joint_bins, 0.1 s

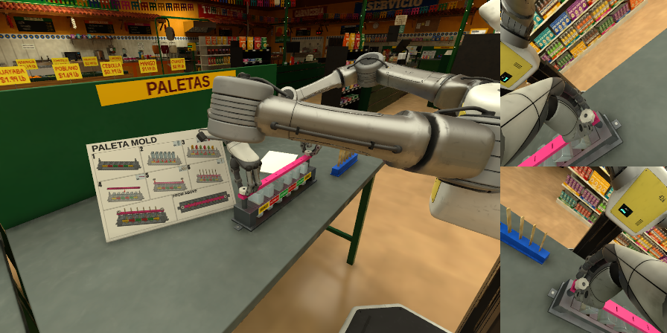R joints 97 40 -108 70 -42 95 39, 573 -120 935, 0 -1 -100, -100 4 0, 21, tips 15 31 134, 27 66 135, 7 71 136, -11 46 60. L joints 89 57 -88 92 127 -103 -131, 572 270 933, 0 0 -100, 100 -5 0, 21, tips 16 -32 133, 25 -72 135, 6 -66 134, -11 -46 60. Torso joints 661. Base. Camera 122 742 1328, 60 -67 -44, -75 -67 -1

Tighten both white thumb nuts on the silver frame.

128 128 128 129 128 127 130 12 128 128 128 128 128 128 128 128 128 128 128 128 128 128 129 128 127 128 126 14 128 128 128 128 128 128 128 126 128 128 128 128 128 128 128 128
